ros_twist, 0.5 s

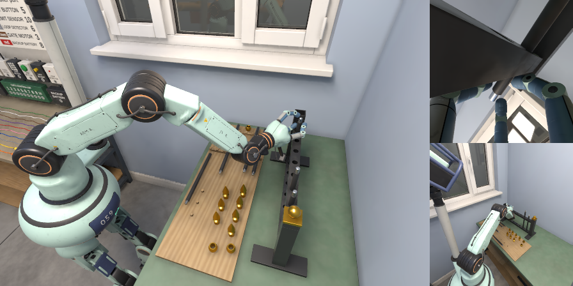R 688 427 259, 58 81 -1, -81 58 0, 32, tips 0 -23 147, 21 12 146, -22 12 147. Base. Camera 646 -309 787, -27 69 -67, 95 32 -5

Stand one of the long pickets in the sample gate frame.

twist: {linear: {x: -0.005, y: -0.007, z: 0.005}, angular: {x: 0.00, y: 0.00, z: 0.00}}
gripper: {position: 0.030}
thumb: {thumb_x: 0.000, thumb_y: 0.000, thumb_z: 0.000}
index: {index_x: -0.002, index_y: 0.000, index_z: 0.001}
middle: {middle_x: 0.003, middle_y: -0.001, middle_z: 0.000}
cmd_vel: {linear: {x: 0.000, y: 0.000}, angular: {z: 0.000}}
